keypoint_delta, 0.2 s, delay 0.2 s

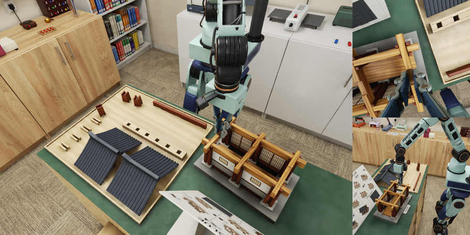R 114 539 452, 1 100 0, -75 1 66, 11. Base. Camera 691, -4 72 69, 100 6 0

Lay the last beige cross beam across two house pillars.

R500505500492500507508500493 B500500500
